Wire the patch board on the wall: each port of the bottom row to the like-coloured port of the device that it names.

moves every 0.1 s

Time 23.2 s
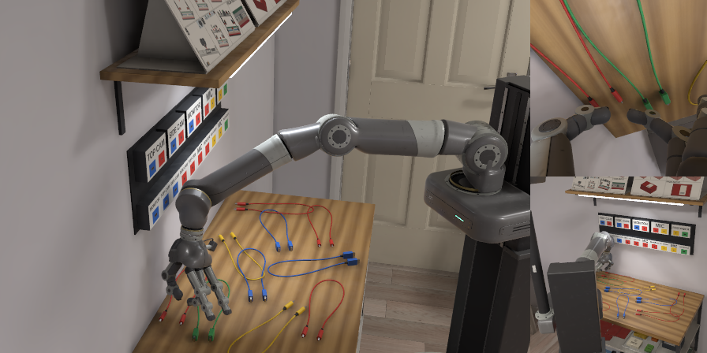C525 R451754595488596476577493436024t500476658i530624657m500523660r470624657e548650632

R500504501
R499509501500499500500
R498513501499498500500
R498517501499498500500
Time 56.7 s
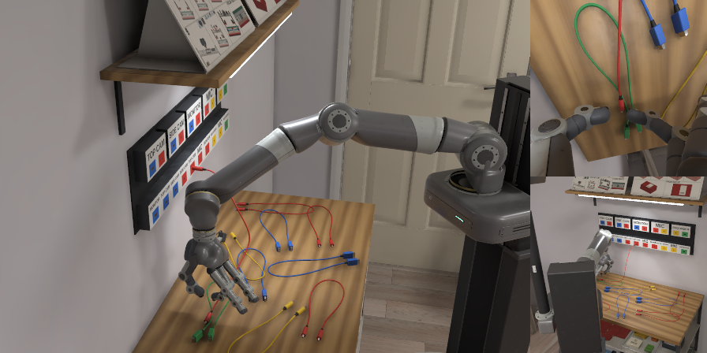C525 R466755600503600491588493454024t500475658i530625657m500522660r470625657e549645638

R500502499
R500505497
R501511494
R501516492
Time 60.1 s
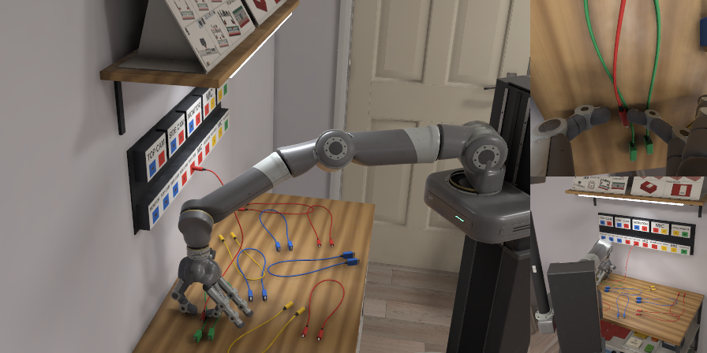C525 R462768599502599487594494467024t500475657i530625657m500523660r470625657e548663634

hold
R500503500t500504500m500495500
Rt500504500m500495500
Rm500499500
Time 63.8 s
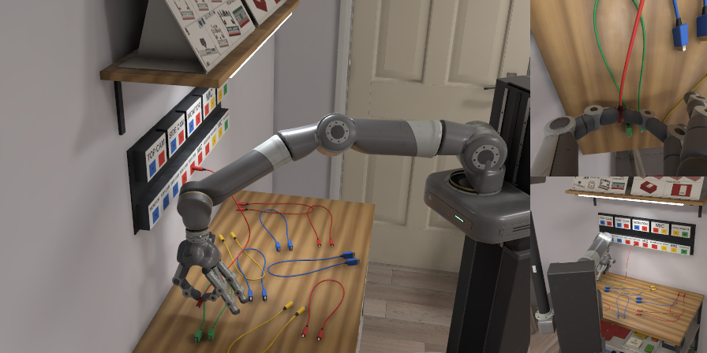C525 R462755599502599487594494467004t500488658i530611667m500516659r470611668e548652636

Rt500508495i500499501r500498501
Rt500509495i500498501m500487493
R502500500
R504500500t500510494i500498501m500485492r500499501
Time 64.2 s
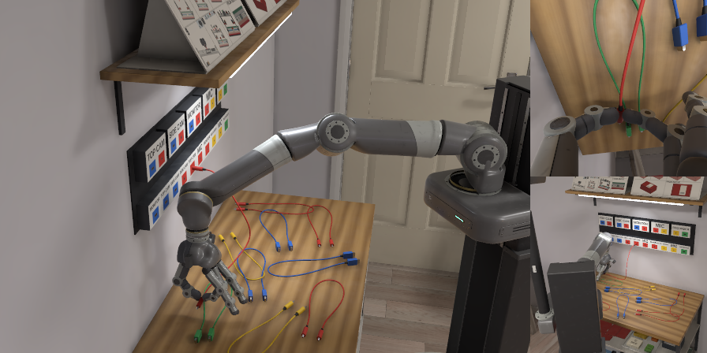C525 R462756599503599487594493467004t500488658i530609669m500516659r470609668e548652637

R508500500r500499501
R516502500t500511493i500499501m500483491r500498501
R524503500i500499501m500483490
R528503500e504476518
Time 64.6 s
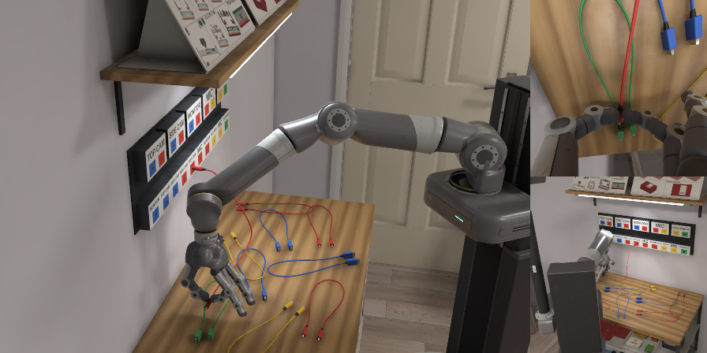C525 R469757599502599488594494467004t500488658i530608669m500516660r470607670e549644641

R530504499t500512492i500498501m500481489r500499501
R530505500
R528505500t500513491i500498501m500480488r500498501
R525505500
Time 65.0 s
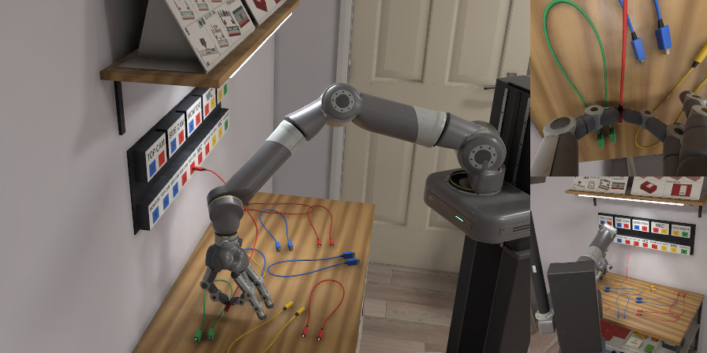C525 R481759599502599488594494467004t500488658i530606670m500516660r470606671e552634647

R518508500t500514491i500498501m500478487r500497501
R509511500
R504514500t500515490i500497502m500477486r500498501
R501515500
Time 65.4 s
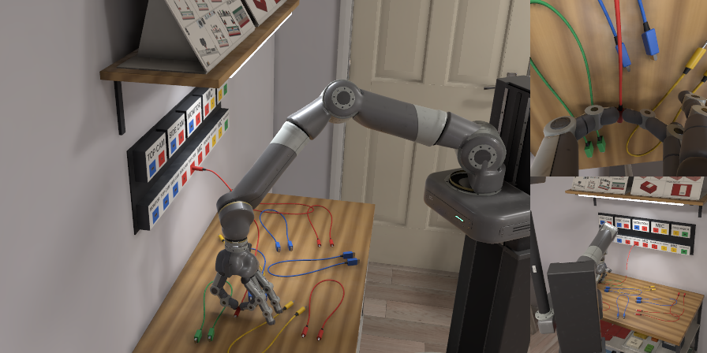C525 R487763599502599487594494467004t500488658i530604671m500516660r470603672e552634648

R500514500t500516489i500497502m500476485r500498501
R500513500m500475484
R500510500t500517488i500498501m500474483r500498502
R501508500
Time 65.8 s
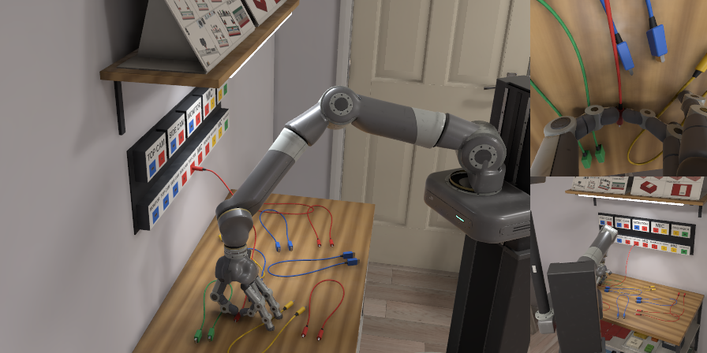C525 R486767599503599487594493467004t500489658i530604672m500516660r470602673e551638647

R501508500t500518488i500495503m500473483r500497502
Rt500518487i500494503m500472482
hold
Rt500519487i500493503m500471481r500498501
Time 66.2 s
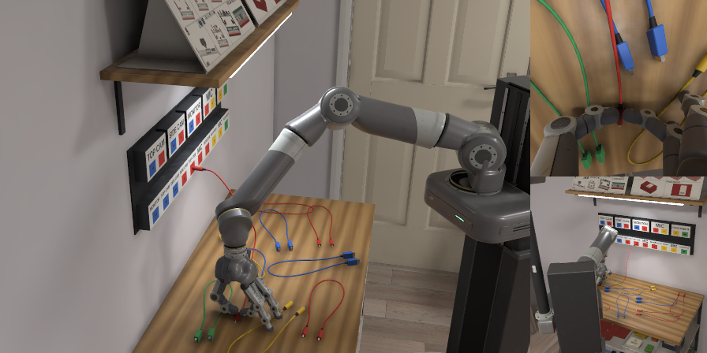C525 R486767599504599487594492467004t500489658i530604672m500516660r470599674e551638647

hold
Rt500518487i500495503
Rt500510492i500501500m500480488r500508495
Rt500497497i500511493m500495496r500517490
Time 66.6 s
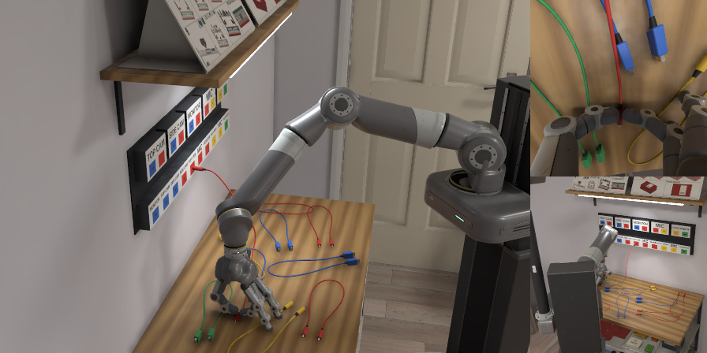C525 R486767599503599487594492467004t500488658i530604671m500516660r470599675e551638648

Rt500489500m500504500r500520487
Rt500488500i500513491m500507502r500519487
Rt500488502i500514490m500508503r500513490
R500502501t500489502i500514489
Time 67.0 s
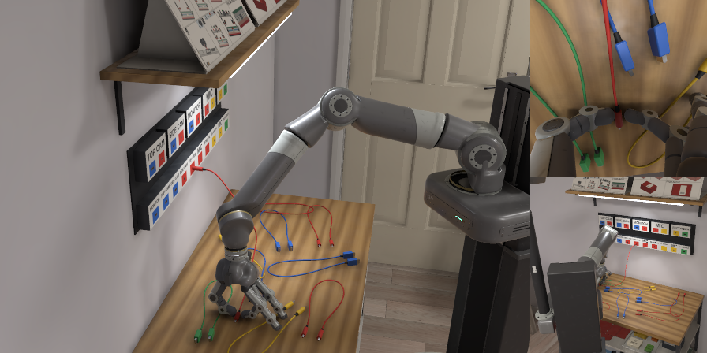C525 R487769599503599487594493467016t500480656i530619662m500520660r470622659e551638647

Rt500491502i500507494m500502500
Ri500501499
Rt500494503
Rt500496504
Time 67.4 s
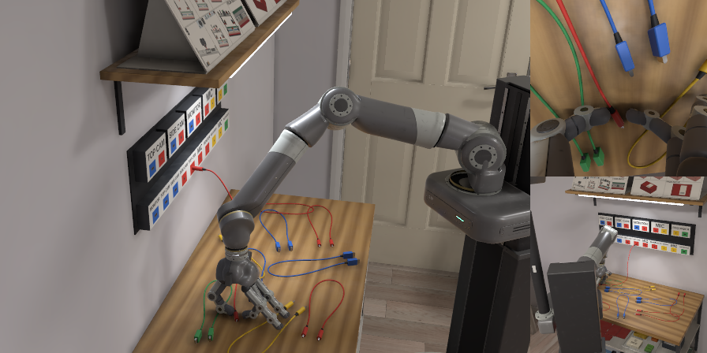C525 R487769599502599488594494467023t500475656i530623659m500522660r470624657e551638647

Rt500501502i500501499m500497499r500499500
Rt500505500i500499501m500493497r500497503
Rt500508498i500496504m500489495r500493506
R501503500t500512495i500494505m500483491r500492506
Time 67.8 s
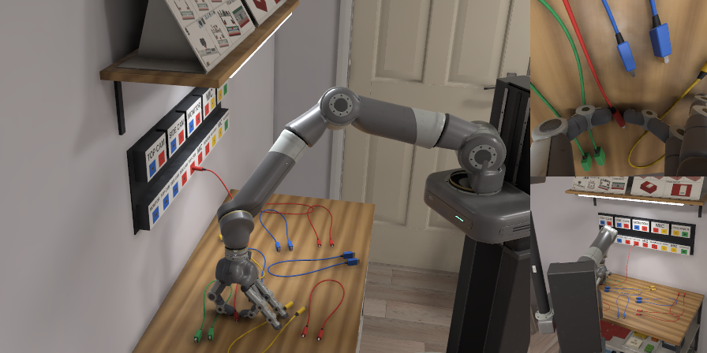C525 R486769599502599488594494467014t500478656i530620661m500516657r470622659e551638647

Rt500517492i500493505m500477486r500492506
Rt500517492i500492506m500478487r500492506
Rt500516492m500478486r500492505
Rt500517492i500492506m500476486r500492505
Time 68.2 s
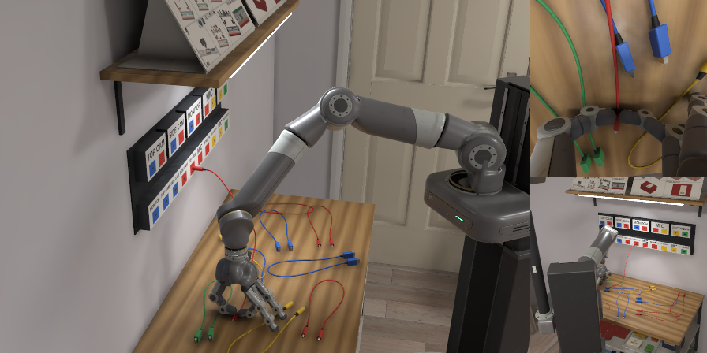C525 R486769599503599487594493467005t500484655i530615665m500512657r470612667e551638647

Rt500518491i500492506m500475484r500492505
Rm500474483r500492505
Rt500517490i500494504r500492505
Rm500473481r500493504
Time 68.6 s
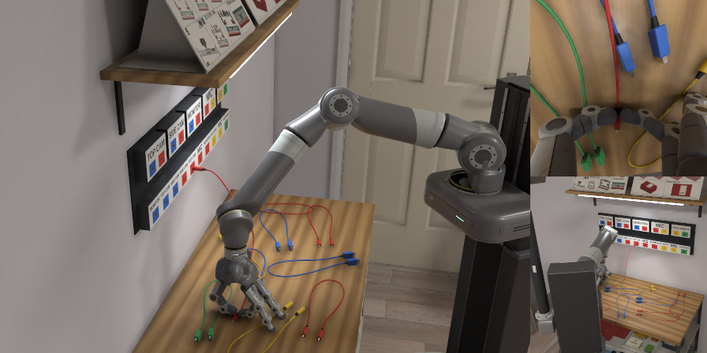C525 R486768599503599487594493467004t500485656i530612667m500512658r470603672e551638647

hold
hold
R499503500
R499500500
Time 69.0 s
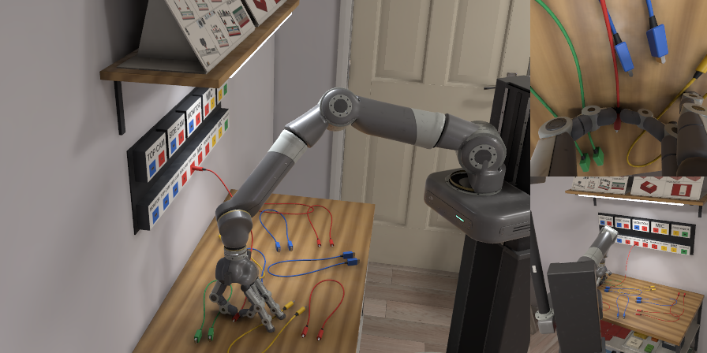C525 R487768599504599487594492467004t500485656i530610669m500512658r470601674e551639647

R499497500
R499489501
R499480501r500498501
R500475500t500513492i500501499m500478485r500497501
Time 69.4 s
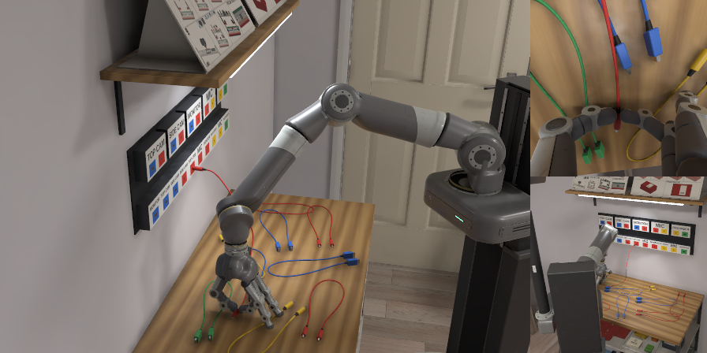C525 R487764599503599487594493467004t500485656i530605672m500512659r470598675e552634648

R500476500t500510494i500499500m500482488r500495502
R500483500t500507496i500501500m500487492r500495502
R500490500i500504497m500488493r500496501
R500496499i500506496r500498500
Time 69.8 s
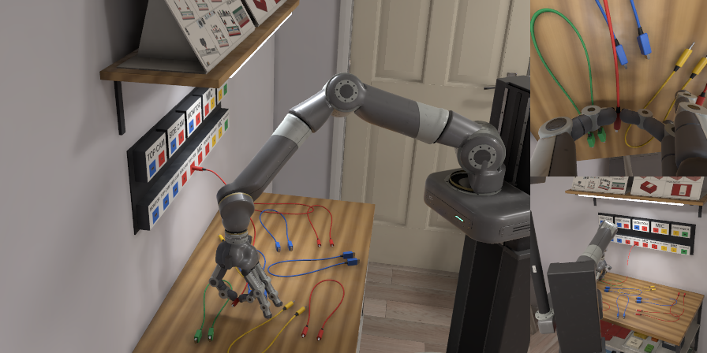C525 R487756599502599487594494467004t500485657i530602674m500512659r470593677e554629649

hold
Ri500498501r500502499
R500500500
hold
R500498500i500497501m500488492
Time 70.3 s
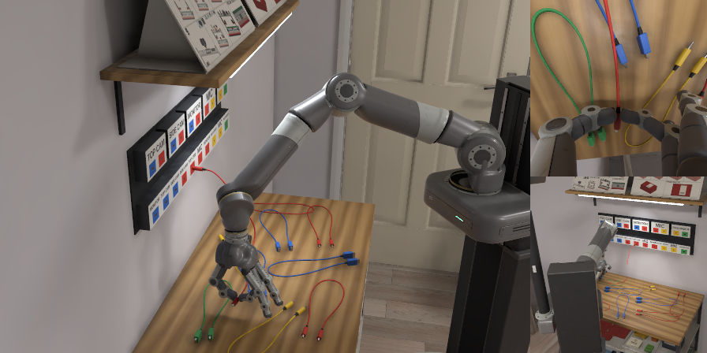C525 R487756599502599487594493467004t500485657i530603673m500512659r470593677e554629649

R500496500
R500489500499501500500i500497501r500501500
R499480500498503500500i500496502
R498469501495508501500
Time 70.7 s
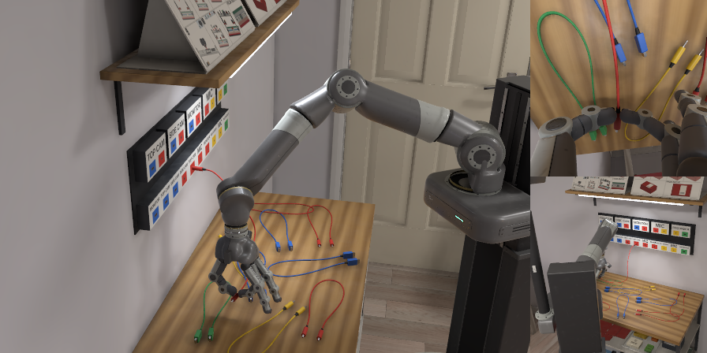C525 R486751599502599486593493465004t500485657i530599674m500512659r470594676e555626650

R497460502492513501500i500496502
R494451503488520501500t500508496m500486491
R493447503484525501500t500507496i500498501m500487491
R492445503481526500500t500509495i500498500m500484490
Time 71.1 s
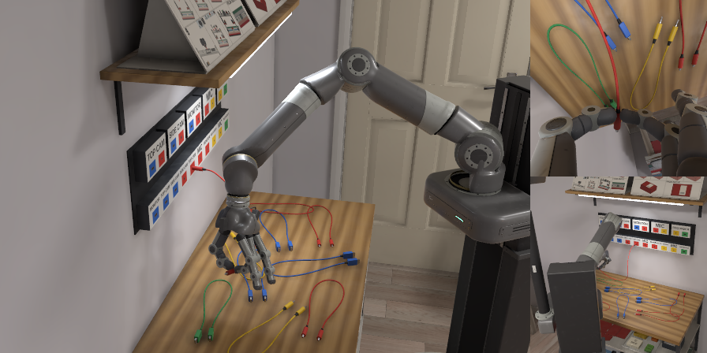C525 R484731599493595470580487442004t500485657i530596676m500512659r470594676e563613660

R492444503479526498500t500511494m500481488
R491443503478526496500t500513492m500479485
R492444502477525494500t500515491m500476482
R492444502476524493500t500517490m500473480
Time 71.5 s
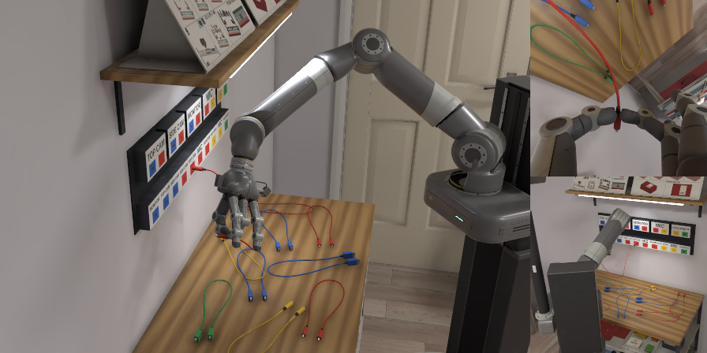C525 R480705600481583447551462423004t500485657i530594676m500512659r470594676e574605675

R491444502475523492500t500517489m500473479
R491444502475521490500t500519489m500471479
R491445502474519489500m500471478
R490447502474517489500
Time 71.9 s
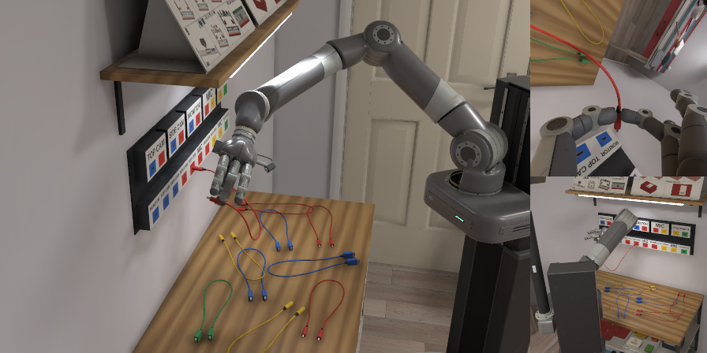C525 R476681600471563428518430431004t500486657i530594676m500512659r470594676e582604686

R488451503476515490500
R485459503479512491500
R482469503483508492500
R479480504489505495500
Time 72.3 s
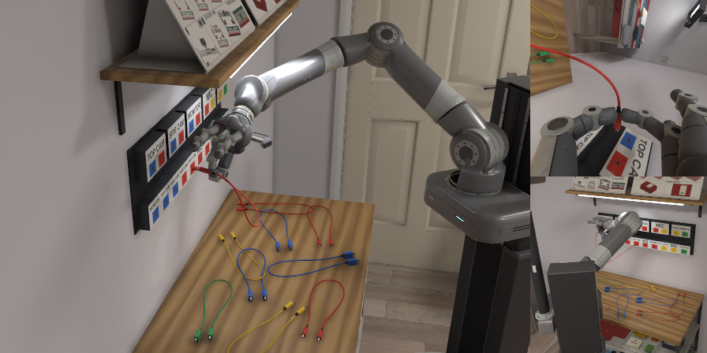C525 R470662601464544418496411454003t500486657i530594676m500513660r470594676e584607692

R478489504493503497500
R481495503
R485499503t500516490i500499501m500472480r500499500
R491500502t500513492i500496502m500477484r500496502
